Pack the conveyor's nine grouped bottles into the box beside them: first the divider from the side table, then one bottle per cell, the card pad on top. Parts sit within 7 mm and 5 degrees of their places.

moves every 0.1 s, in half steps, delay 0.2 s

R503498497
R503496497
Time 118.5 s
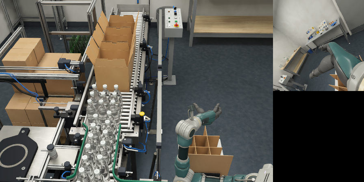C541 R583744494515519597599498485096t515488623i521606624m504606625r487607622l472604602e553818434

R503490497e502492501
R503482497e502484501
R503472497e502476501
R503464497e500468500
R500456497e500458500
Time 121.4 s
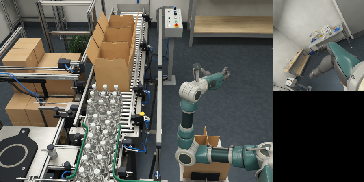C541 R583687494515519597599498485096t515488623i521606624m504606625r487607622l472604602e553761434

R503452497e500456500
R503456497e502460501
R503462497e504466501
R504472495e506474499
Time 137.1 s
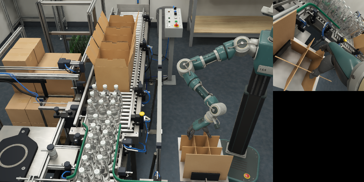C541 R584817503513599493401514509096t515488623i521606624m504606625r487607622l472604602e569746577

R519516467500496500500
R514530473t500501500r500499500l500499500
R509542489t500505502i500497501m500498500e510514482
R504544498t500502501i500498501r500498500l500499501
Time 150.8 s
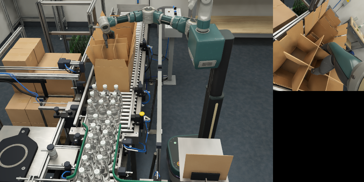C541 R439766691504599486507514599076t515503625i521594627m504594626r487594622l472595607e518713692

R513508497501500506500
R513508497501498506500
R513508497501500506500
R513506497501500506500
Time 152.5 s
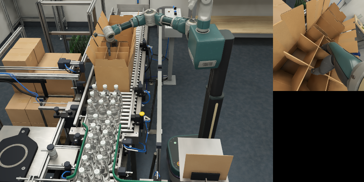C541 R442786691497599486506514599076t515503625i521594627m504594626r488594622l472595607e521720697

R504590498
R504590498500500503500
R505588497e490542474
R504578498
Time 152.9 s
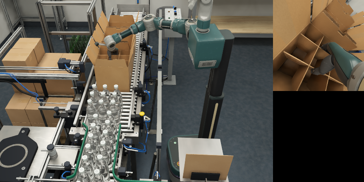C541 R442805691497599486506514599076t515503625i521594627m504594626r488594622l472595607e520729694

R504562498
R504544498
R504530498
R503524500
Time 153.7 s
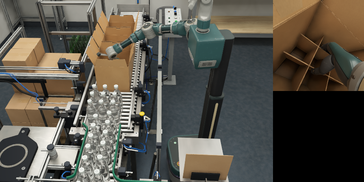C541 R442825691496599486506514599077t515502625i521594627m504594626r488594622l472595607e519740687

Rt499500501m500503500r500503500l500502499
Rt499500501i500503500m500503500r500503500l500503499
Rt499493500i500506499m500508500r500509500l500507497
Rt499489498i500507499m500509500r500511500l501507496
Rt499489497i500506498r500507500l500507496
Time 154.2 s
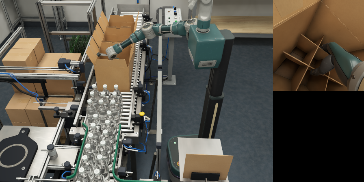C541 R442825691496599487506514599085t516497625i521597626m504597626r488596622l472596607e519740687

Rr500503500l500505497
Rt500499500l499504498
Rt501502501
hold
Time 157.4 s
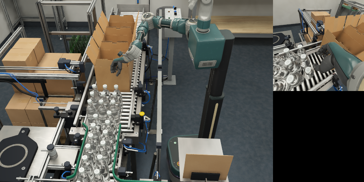C541 R456783617466589468434502575035t516523624i521572625m504575625r488577622l473579609e517724691

R510538459t500497500i500502500
R507520479
hold
hold
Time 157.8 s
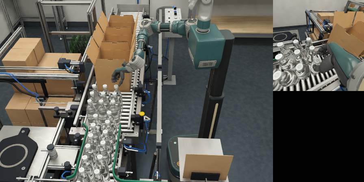C541 R458793606465587465430500571043t515518624i521576625m504576625r488577622l473579609e514732682

hold
R503498497
R503500497t500501500r500499500l500499500
R500512503500498500500i500499500m500499500e502500504
R496528507i500498500r500498500l500499500e503506505
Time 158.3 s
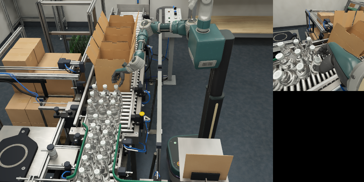C541 R458793606465587465430500571044t515517624i521576625m504576625r488577622l473579609e513732682

R496538507t500504500i500498500e504516501
R500540503499500502500t500502500i500498500m500498500r500497500l500498500e504520498
R503534500t500505499i500498500m500499500l500497500
R504526498t501513498i500493499m500496500
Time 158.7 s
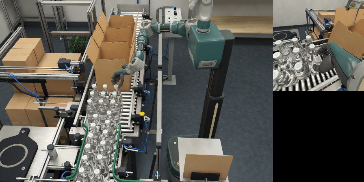C541 R457798607465587465429500570041t515519624i521575625m504575625r488576622l473578609e514734682

R503514497t500501500i500499500m500500501
Rt500506499i500496499m500497500
Rt499493501i500502500m500499500
R504500498t500499501i500499501m500497500r500496500l500497500
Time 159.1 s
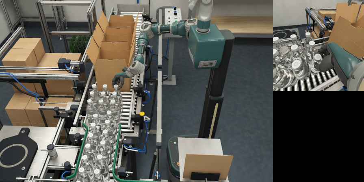C541 R457804607464586464429500571029t516528623i521571625m504573625r488573622l473575609e514737681

Rt500504501i500502501m500493500r500491500l500492500
Rt500510500i500501500m500488500r500488500l500488500
Rt500509498i500494499m500498499r500495499l500495500
Rt502518494i499487497m500497498
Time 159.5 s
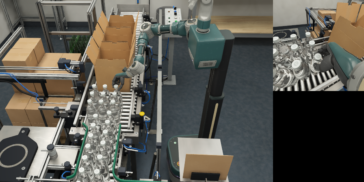C541 R457804607464586464429500570032t515524624i521572626m504571625r488571622l473573609e514737681

Rt503528488i499482495m501494496
Rt503526488m501492496
R501496498t503523491i500483496m501490497r500498500l500497500
R501496498500500500500t503520492i500485496
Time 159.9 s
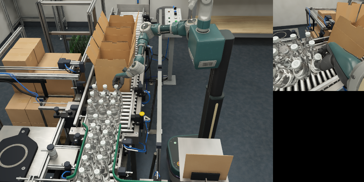C541 R457804607465586464429500570019t515534623i521568625m504567625r488564621l472567609e514737681

Rl500498500
Rm500491497
hold
hold
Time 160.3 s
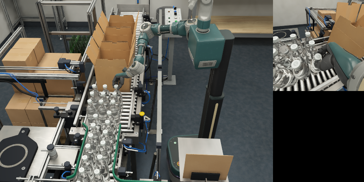C541 R457804607465587464429500571019t515534623i521568625m504567625r488562621l472564609e514737681

R503492497
R503484497
R501470498t504522491i499484495m500491497
R501454498t505526489i499482495m500490497
R503438500t506529486i499480493m501489496e497466510
R503418500t506531485i499479493m501489496e497458513
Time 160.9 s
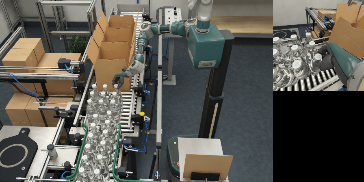C541 R457803607465587464429500570018t514534623i521568625m504567625r488562621l472564609e514736681

R502402501t506533484i499477492m501487495r500498500l500498500e499454514
R501390498t506532485e499446514
R501384498e498442509
R500378497e500438510
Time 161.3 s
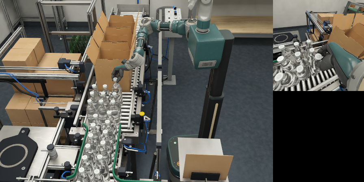C541 R457786607465587464429500570018t514534623i522567625m503566625r488561621l472563609e514729684

R500374500e501440508
R500372500
R498374506e506444508
R495378512500502500500e508444506
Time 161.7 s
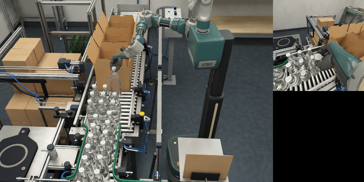C541 R457762607465587464429500570017t514534623i522567625m503566625r488560621l472562609e514717686

R492382522e513448513
R489388530502502501500e516452516
R484396544502504501500t506531485i498479492m501488496e521458522
R478406555e524462525
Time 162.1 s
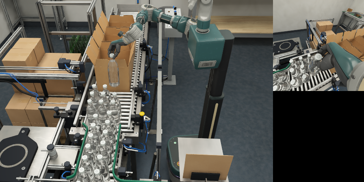C541 R455739611465587465430501571017t515534623i522567625m503566625r488560621l472562609e515706687

R473420568500506500500e527476533
R469434578502506501500e529486537
R465450590502506501500e531494538
R461462598502506501500t505530486e531498538
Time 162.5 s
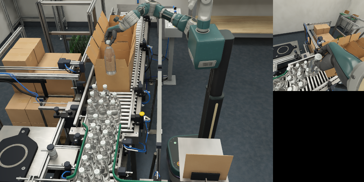C541 R450722623464587466432500573017t516534623i520567625m503565625r488560621l472562609e520699693

R460472602502508501500e531506538
R461480605502508501500e527508533
R459488606502508501500t504530487i500479493m501490496e524508527
R459492604502508501500e521512525
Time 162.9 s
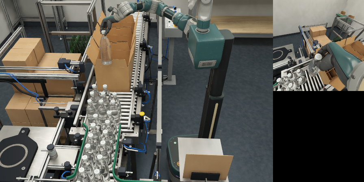C541 R441716643463587469435500576017t516533623i520567625m503565625r488560621l472562609e526698700

R463498599502508501500e519510521
R466508591502508501500t503529487
R471520577502506501500
R474532564502506501500t503528488i499480493
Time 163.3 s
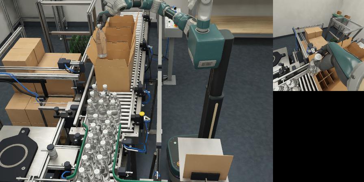C541 R432717665461588472439499579017t516533624i521567625m503565625r488560621l472562609e531700705

R482548544
R487562531t504527488i500481493
R494576516500502500500e504528508
R499584504e501530506
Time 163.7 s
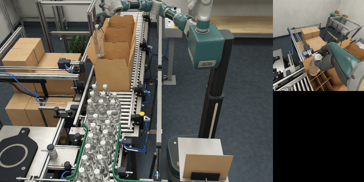C541 R427726677461588473442498581018t515533624i520567625m503565625r488560621l472562609e532704708

R504586495e503528505
R506584489e499530502
R506576489e496530499
R505562491e497524497
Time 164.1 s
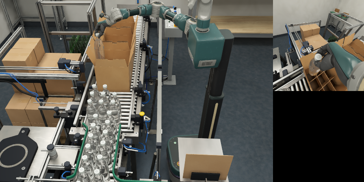C541 R425744679461588474443499582017t515533623i522566625m503565625r488560621l472562609e533710709

R506548492e496518499
R505534494e495514496
R504516495
R505510497
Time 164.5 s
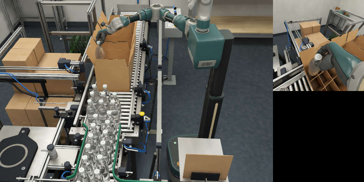C541 R425758677460588474443499582017t515533623i522566625m503565625r488560621l472562609e533715709

hold
hold
Rt505528488i498480493
hold
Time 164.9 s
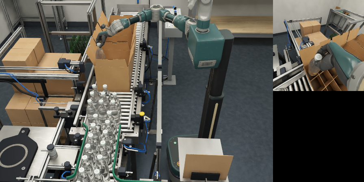C541 R425761677460588474443499582017t515533623i522566625m503565625r488560621l472562609e533717709

hold
R504492495
hold
R504494493
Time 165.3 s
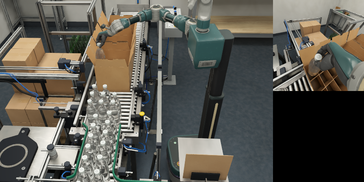C541 R425761677460588474443499582017t515533624i521566625m503565625r488560621l472562609e533716709

R503496490
R503496487
R504494485
R504496485
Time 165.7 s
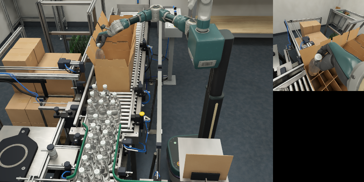C541 R425761676460588474443499582017t515533624i521566625m503565625r488560621l472562609e532717709

R504498485
R503500487
R503500490
R505502494
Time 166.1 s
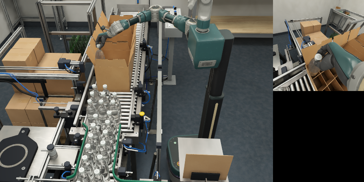C541 R425762673460588474443499582017t515533624i521566625m503565625r488560621l472562609e531717708

R505504497
R505504497499500502500
R504504498
R504502498
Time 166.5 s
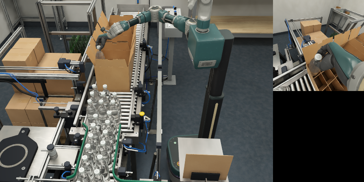C541 R425764672460588474443498582018t515533624i521566625m503565625r488560621l472562609e531718707

R504504498
R505504497
R505506497t505527489m502490497
R504502498
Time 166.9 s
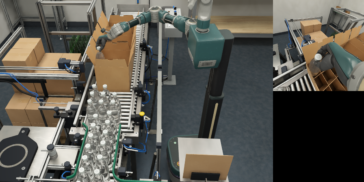C541 R425766672460588474443499582018t515533624i521566625m503565625r488560621l472562609e531719707

R504498498
R504494498
hold
hold
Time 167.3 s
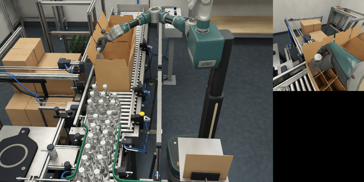C541 R425768672460588474443499582018t515533624i521566625m504565626r488560621l472562609e531720707

R504494498
R505506497t505526489i498481493m500491497
R507522495499500502500
R508536496496500502500e497510497
R508542496
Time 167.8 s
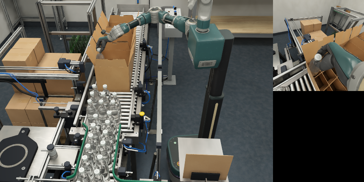C541 R425770672460588474443499582018t515532624i520566625m504565626r488560621l472562609e531720707

R508546496496500502500
R509554495
R511562496t505528489
R510566498
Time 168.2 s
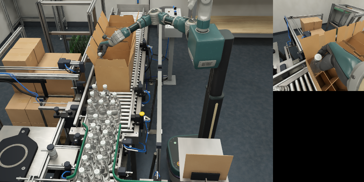C541 R426780672459587472443500582018t515532624i519566625m503565625r488560621l472562609e531723707

R510566498
R510562498e490526487
R508546499e493518489
R507528498t504527489i501482494e496516492
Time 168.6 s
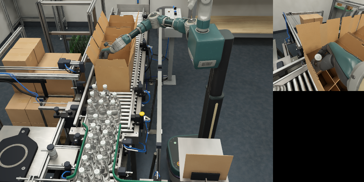C541 R426794672459587472443500582018t515532624i519566625m503565626r488560621l472562609e530729706

R505516497e498514493
R505512497t504526489m501492497e495508493
R501504498e491504492
R497498500t505525490e491502492
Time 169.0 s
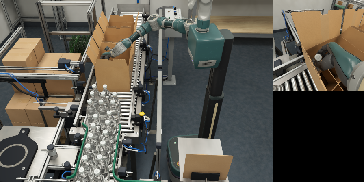C541 R427802671459587472443500582018t515532624i521566625m504565626r488560621l472562609e530733704

R494498498t504526490e492504491
R493500496t503520493i499486496m500493498e490502490
R495500496t501507498i500495499m500498499
Rt499500500i500501500m500501500r500501500l500501500
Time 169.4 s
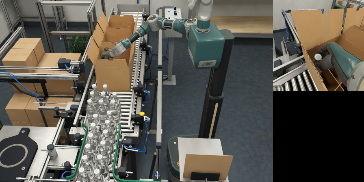C541 R425803671459587471443500582018t515532624i521566625m504565625r488560621l472562609e529733703

Rt500499500i500501500m500502500r500502500l500502500
Rt500499500i500502500m500503501r500503500l500503500
Rt500499499i500502499m500503500r500503500l500503500
Rt500494500i500506500m500505500r500507500l500507500
Rt500491500i500506500m500505500r500509500l500510500
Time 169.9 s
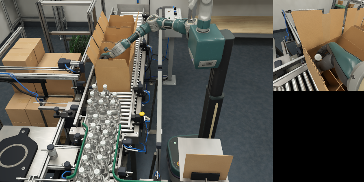C541 R425803671459587471443500582023t515529625i521567626m504567625r488562621l472564609e528733702

Ri500503500r500508500
Rt500496500
Rt500499500
Rt500501500
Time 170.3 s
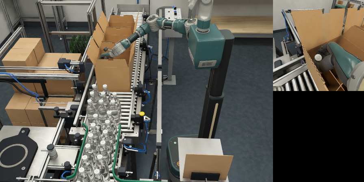C541 R425803671459587471443500582036t515521624i521573625m504572626r488571621l472574609e528733702

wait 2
R503482500
R501460498
R501430498
R503410497
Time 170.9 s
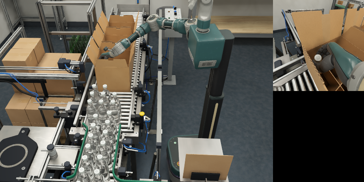C541 R425801672459587471443500582036t515521624i521573625m504573626r488573621l472575609e528733702

R501394498e506456515
R502390494t500499500r500501500l500501500e505456512
R505392481501496498500e504458508
R512400463503494497500t500498500i500502501m500502500r500502500l500502500e500464503
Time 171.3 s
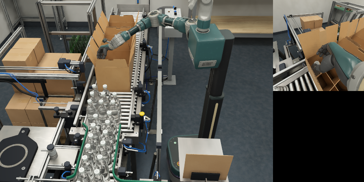C541 R425785672459587471443500582036t515521624i521573625m504573626r488573621l472575609e530726705

R523428434505488497500e488468493
R534460409507484495500t500498500i500502500m500502500r500502500l500502500
R538490397508482494500t500498500
R538502394508482494500t500498500i500501500m500501500r500502500l500502500
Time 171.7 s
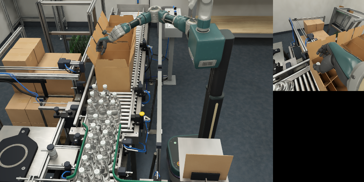C541 R428766662462588471438499579040t515520624i521575626m504575626r488575621l472577609e530718706

R539518395506480492500i500501500
R539524395505480494500e471506466
R540530398508480494500e469504462
R538534397508480494500e466508454
